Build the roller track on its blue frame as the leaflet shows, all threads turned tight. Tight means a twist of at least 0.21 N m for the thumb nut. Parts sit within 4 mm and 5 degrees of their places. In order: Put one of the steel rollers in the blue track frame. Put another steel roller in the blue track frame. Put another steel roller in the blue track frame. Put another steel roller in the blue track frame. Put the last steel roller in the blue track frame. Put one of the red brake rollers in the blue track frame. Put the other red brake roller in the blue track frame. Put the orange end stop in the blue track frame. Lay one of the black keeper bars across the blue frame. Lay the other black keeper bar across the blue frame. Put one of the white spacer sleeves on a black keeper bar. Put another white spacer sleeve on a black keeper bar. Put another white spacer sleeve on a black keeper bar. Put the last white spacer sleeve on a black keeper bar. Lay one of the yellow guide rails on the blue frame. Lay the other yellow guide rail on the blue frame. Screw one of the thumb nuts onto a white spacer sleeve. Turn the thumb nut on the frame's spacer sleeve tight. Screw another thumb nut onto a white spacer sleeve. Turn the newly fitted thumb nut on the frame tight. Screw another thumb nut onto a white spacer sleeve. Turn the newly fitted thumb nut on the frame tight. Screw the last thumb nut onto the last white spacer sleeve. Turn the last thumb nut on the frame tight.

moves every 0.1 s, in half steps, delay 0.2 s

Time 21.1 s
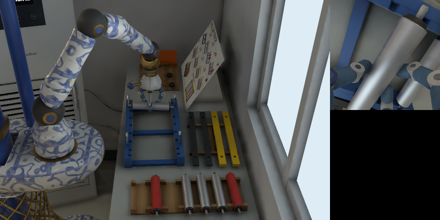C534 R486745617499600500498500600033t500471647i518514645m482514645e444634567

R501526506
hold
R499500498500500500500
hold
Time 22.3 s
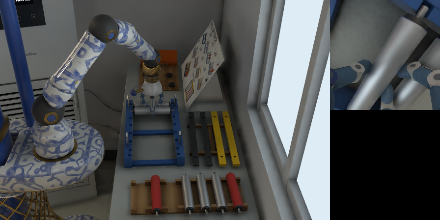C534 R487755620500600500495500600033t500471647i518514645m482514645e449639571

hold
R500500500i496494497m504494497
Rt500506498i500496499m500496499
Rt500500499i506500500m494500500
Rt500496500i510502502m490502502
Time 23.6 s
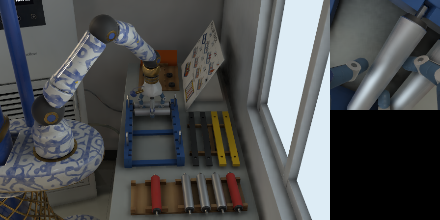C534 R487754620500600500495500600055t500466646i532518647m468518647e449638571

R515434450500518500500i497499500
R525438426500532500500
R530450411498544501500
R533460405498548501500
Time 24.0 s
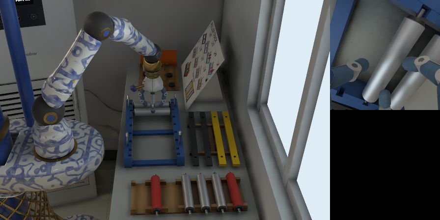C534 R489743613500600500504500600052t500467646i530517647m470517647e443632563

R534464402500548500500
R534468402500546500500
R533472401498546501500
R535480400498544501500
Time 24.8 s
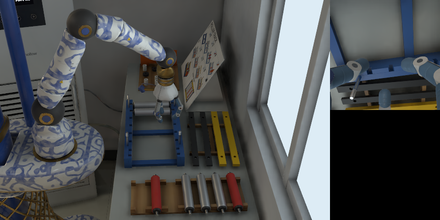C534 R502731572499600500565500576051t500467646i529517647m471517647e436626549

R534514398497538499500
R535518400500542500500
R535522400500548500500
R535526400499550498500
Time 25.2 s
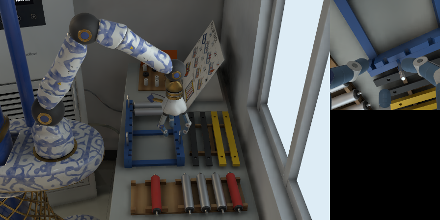C534 R510733550500600500584500554051t500467646i529517647m471517647e441629544

R532528403499548498500
R529526410499542498500
R527524422498536501500
R521516444498526501500
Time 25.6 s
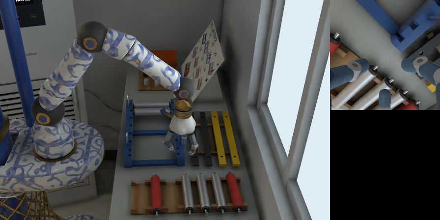C534 R517739530500600501598500522051t500467646i529517647m471517647e449634538

R512510465499516498500
R504504484
hold
hold
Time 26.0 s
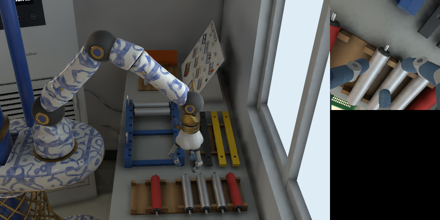C534 R520742519500600500600500505051t500467646i529517647m471517647e452637535

hold
R500502484
R503508466
R505518444
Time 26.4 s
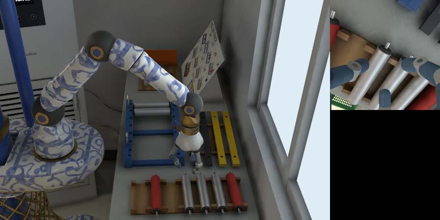C534 R520742518500600500600500506051t500467646i529517647m471517647e453637535

R506526434
R503534441
R503540457
R501548478
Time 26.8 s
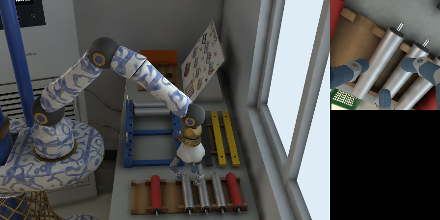C534 R521747506500600500600500506051t500467646i529517647m471517647e456641529

R500552491
R499544498
R500532500
R498516501
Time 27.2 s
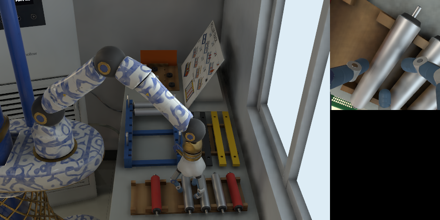C534 R521757503500600500600500506051t500467646i529517647m471517647e460646526

hold
R500500500m501500500
hold
Rt500502500i497499500m503498500
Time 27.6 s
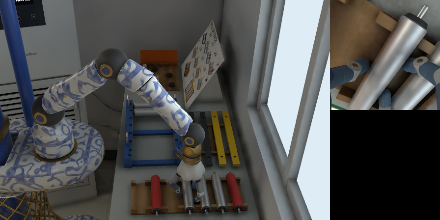C534 R521760503500600500600500506051t500467646i529517647m471517647e461647526

Rt500505500i496497500m505497500
Ri496497500m505497500
Rt500505500i496497500m504498500
Rt500502499i497498499m504498498
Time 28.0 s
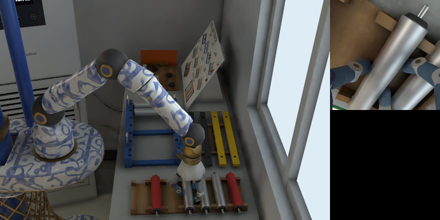C534 R521760503500600500600500506043t500470647i526515647m475515647e461647526

Rt500506498i493496497m507495497
R500496500t500509496i490493495m510493495
R500482500m507494497
R498464504t500511497i494494498m506493498
R487446526500492500500t500510497i494494498m507494497
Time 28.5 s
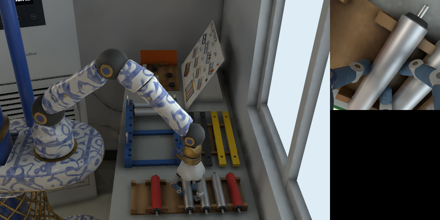C534 R521758503500600500600500506035t500471646i520513645m481513645e460647526

R474434552500480500500
R463436572500466500500
R458444584500458500500
R457452589499456503500
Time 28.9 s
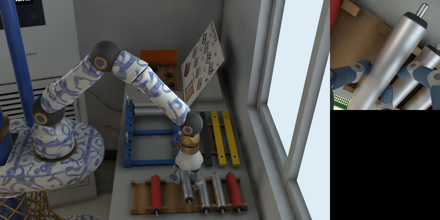C534 R518748510501600500599499515033t500471647i518513645m483513645e452637531

R456456592499456503500
R455458590501456502500
R455458590501454502500
R456458592501450502500
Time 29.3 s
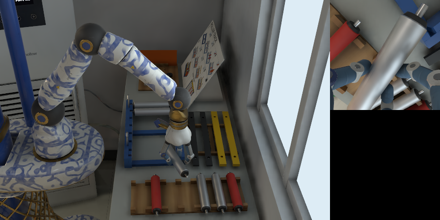C534 R508737531500600500587500548032t500471647i518513645m483514645e440629538

R457460594501448502500
R458466596501456502500
R459472597501466502500
R464488601501468502500
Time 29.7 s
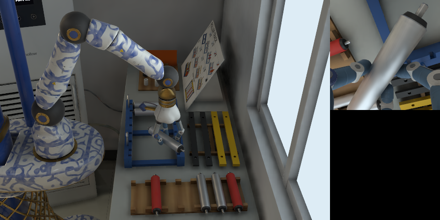C534 R499729550500600500566500575032t500471647i518513645m483514645e430623543

R469504603501466502500
R476518603501462502500
R481528603500456500500
R482536602502454499500
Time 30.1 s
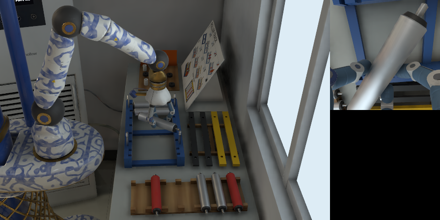C534 R493729569500600499548501588032t500471647i518513645m483514644e428623548

R486538600503454501500
R488542599503454501500
R488546597502456499500m503493498
R488550580500466500500
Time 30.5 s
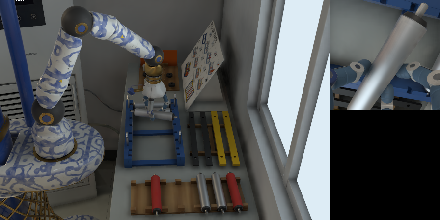C534 R489738593500600500513500599032t500471647i518513645m484514644e436627555

R492554562500476500500
R495546535
R499532514502496499500
R498514501
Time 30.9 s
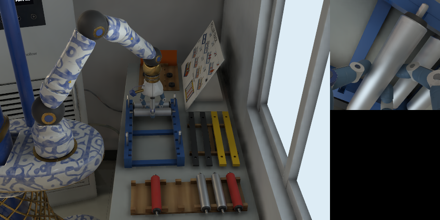C534 R487749606499600499494501600032t500471647i517513645m483513645e445633562

R499504498
Rm504494498
hold
hold
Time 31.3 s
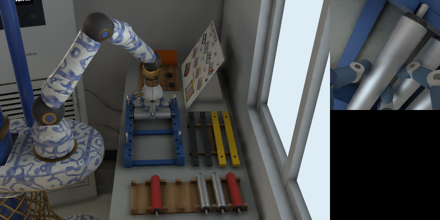C534 R487751606500600500494500600032t500471647i517513645m483513645e445634562

hold
R501508502
R501518502501502502500
R501522502
R500520500
R500512500
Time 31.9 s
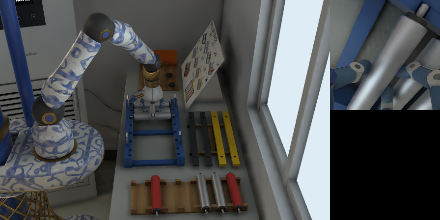C534 R487754607499600500495500600032t500471647i517513645m483513645e447635563

hold
hold
hold
hold
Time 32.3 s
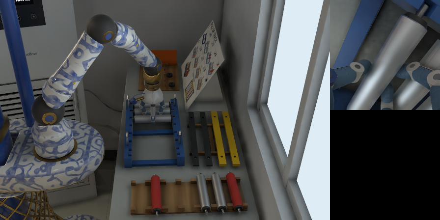C534 R487755607499600500495500600032t500471647i517513645m483513645e448636564

R500500500t500505499i498497499m502497499
Rt500501500i499500500m501500500
Rt500499500i501500500m499500500
Rt500499500i502501500m498501500
Rt500498500i503501500m497501500
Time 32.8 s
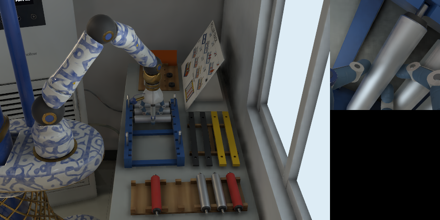C534 R487755607499600500495500600034t500469647i518514645m483514645e448636564

Rt500498499i503501500m496502500
Rt500496499i505502500m495502500
Rt500498500m495503501
Rt500501500i504502500
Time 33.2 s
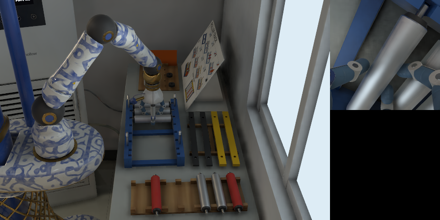C534 R487755607499600500495500600039t500467646i520515645m481515644e448636564

Ri503502501m496503501
R500490500t500501500
R500474500
R506454487500506500500m498502500
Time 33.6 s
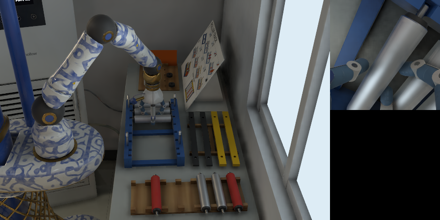C534 R487755607499600500495500600044t500467646i524516645m477516645e448636563

R520438463500516500500i502500501m497500501
R533434437498528501500i503500501m496499501
R542442421498542501500i503500501
R548452410500550500500i503500500
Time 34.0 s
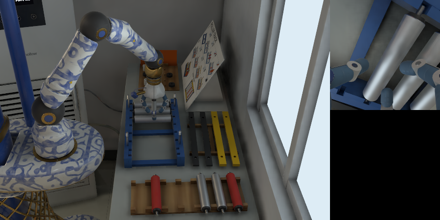C534 R492742598499600500509500600048t500467646i526517646m473517646e442631558

R550460407500552500500i502500500
R551468404498550501500m499500500
R551474404498548501500
R552480401500548500500
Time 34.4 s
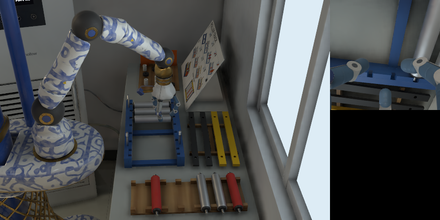C534 R501734581499600501541500591049t500467646i528517646m472517646e440628551

R552488401499550498500
R552494401497550499500
R553498403498550501500
R552506401500550500500
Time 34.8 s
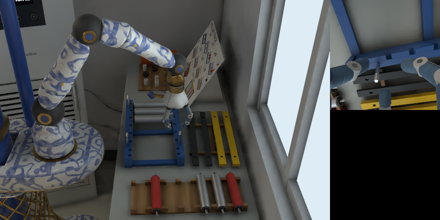C534 R512731560499600500570500571050t500467646i528517646m472517646e442629546

R554512400499550498500
R552518401499550498500
R551526404499550498500
R547532409499548498500
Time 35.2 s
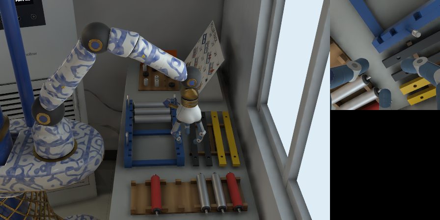C534 R524734537499600501593501537050t500467646i528517646m472517646e450635540

R544536420499544498500
R535532436499534498500
R524522457499522498500
R512512477499512498500
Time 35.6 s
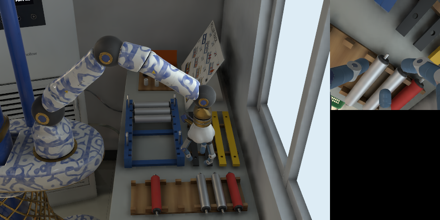C534 R532741522499600501599501511050t500467646i528517646m472517646e459644535

hold
R500500500500502500500
R498498501
hold
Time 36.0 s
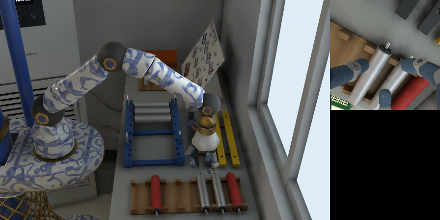C534 R534742519500600500600500505050t500467646i528517646m472517646e461645534

R500502491
R502504476
R503512457
R505522440
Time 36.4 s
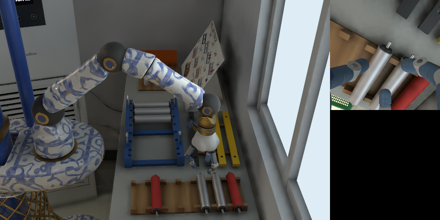C534 R534743516500600501600500505050t500467646i528517646m472517646e461646533

R505532437497500499500
R504538447
R503544468
R501550486
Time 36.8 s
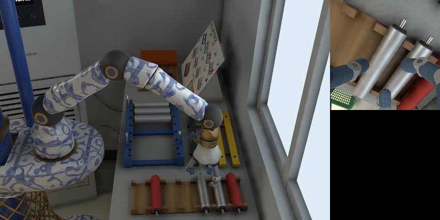C534 R535749505500600500600500505050t500467646i528517646m472517646e464651527

R500548496
R500538500
R500524500
hold
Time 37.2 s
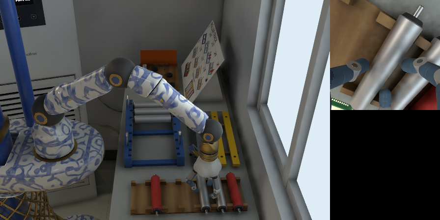C534 R535758503500600499600500505050t500467646i528517646m472517646e467655525

hold
hold
hold
Rt500502500i498499500m502499500
